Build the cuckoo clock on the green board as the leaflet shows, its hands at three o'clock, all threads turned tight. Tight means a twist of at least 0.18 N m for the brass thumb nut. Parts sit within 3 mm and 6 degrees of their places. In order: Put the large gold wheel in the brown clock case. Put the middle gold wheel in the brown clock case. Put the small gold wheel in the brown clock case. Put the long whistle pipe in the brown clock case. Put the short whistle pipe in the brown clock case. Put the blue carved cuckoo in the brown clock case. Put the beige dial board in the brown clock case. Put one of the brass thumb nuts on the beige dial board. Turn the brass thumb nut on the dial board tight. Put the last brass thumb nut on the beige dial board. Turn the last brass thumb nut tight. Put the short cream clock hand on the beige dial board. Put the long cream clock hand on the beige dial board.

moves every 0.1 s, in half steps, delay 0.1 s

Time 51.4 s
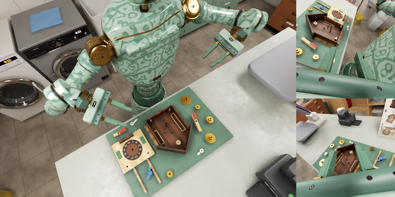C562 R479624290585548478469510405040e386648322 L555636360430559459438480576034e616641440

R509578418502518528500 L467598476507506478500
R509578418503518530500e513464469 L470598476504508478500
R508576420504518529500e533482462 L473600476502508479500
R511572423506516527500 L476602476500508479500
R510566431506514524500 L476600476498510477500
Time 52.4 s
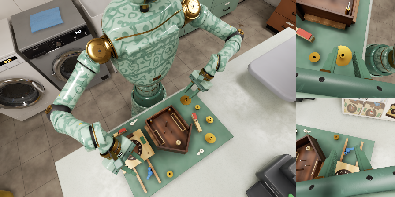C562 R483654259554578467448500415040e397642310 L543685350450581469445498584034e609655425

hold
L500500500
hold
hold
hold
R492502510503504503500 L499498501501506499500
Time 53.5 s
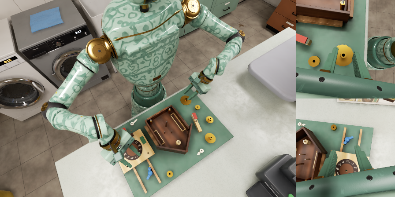C562 R476659269539586468437500422047e391637312 L542686350450584480462500593034e610652419

R444548587526528525500 L500504503502526493500
R448550588527528524500 L499502501502516496500
R451554588529526525500
R454558586530526524500
R460560577529524520500
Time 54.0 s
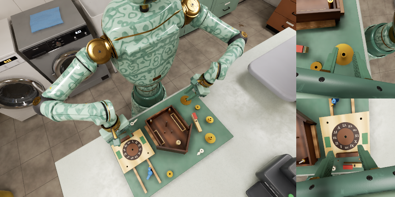C562 R462672292512598483420500440053e386634316 L542686350451586489478499598034e610650415

R466558566526522517500
R477546548521516511500
R487530528514510506500
R494516514507506505500
hold
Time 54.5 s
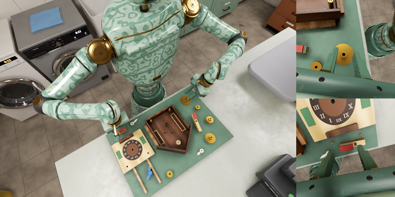C562 R455684305500600501411500454053e385636317 L542686350451586489478499598034e610650415

R500500500500500500500
hold
hold
L500508500
L499518499
L499528499
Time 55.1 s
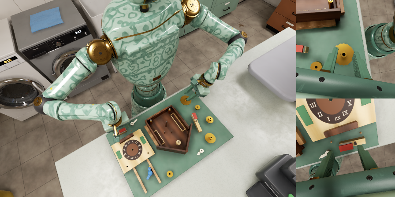C562 R455685305499600501411500454053e385636317 L542688350451586489478499597034e609650415

L497534500
L499530501
L500522500499500499500
L500512500
L499504501
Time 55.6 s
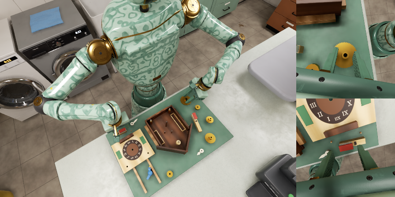C562 R455685305499600501411500454053e385636317 L542695350451587489478500598034e608653416

hold
hold
L500500500500500500466
hold
hold
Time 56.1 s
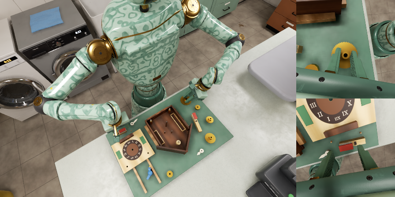C562 R455685305499600501411500454053e385636317 L542695350451587489478500598015e608653416

hold
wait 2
L501486501
L500472500
L496454496500494500500
L489442488500488500500e499490482
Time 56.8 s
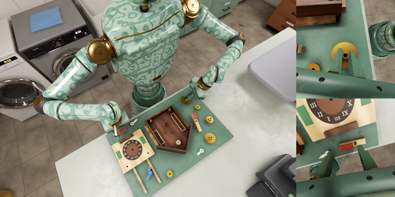C562 R455685305499600501411500454053e385636317 L542690349451587488476500597015e609651415

L480438475500484500500
L471444462500482500500
L459450446500478500500
L449458433500474500500
L445468425499472501500
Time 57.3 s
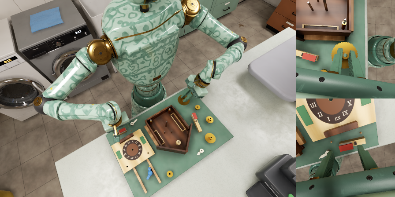C562 R455685305499600501411500454053e385636317 L533676337455587480458499591015e604648400

L441476424499472501500
L440484422497472500500
L441488421499474499500
L447492427499476499500
L453496437497480500500e443502452
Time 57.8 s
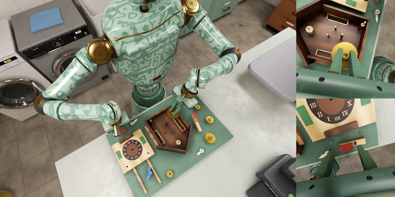C562 R455685305499600501411500454053e385636317 L518672316461587470438499578015e589646380

L465502456499486501500
L479504474499492501500
L491504487
hold
hold
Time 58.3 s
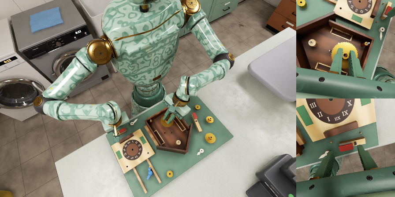C562 R455685305499600501411500454053e385636317 L513673309463587467433500574015e582647376

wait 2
L500504503
L499510501
L499512501
L499512501
L500510503
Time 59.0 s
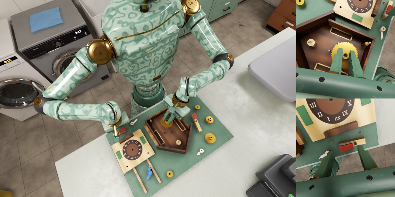C562 R455685305499600501411500454053e385636317 L512675310463587467433499574015e582648376

L501508501
L500504500
hold
hold
hold
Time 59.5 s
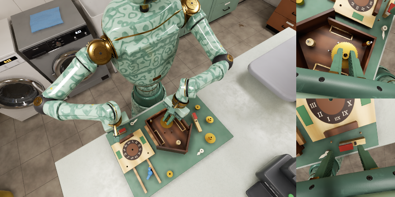C562 R455685305499600501411500454053e385636317 L512677310463587467433500574015e582649377

hold
L500508503
L500518503
L500530500
L500538500
L499542501
L501540501
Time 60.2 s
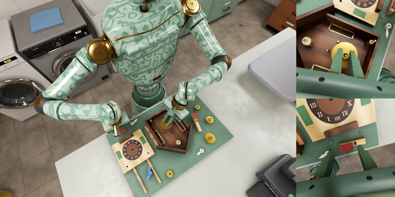C562 R455685305499600501411500454053e385636317 L512684310463587467433500574015e581654379

L500538500
L500534500
L499524501
L501516501
hold
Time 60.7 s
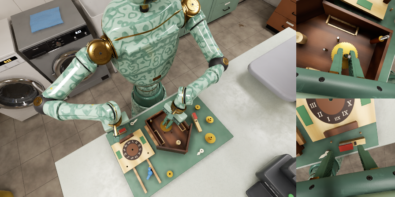C562 R455685305499600501411500454053e385636317 L512693310463587467433500574014e580658381

hold
L499500501
hold
L499500501500500500510
L499500501500500500509
hold
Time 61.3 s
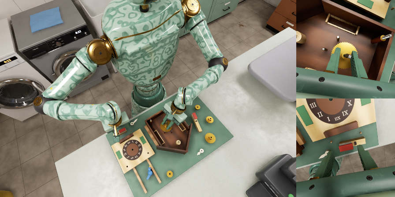C562 R455685305499600501411500454053e385636317 L512694310463587466433500574023e580658381

hold
R501496501 L501498501
R503486500499498499500 L501486501
R508474500497496497500 L500470500
R523462501496494498500 L500444500
R541456498494490497500 L500420500e507462480
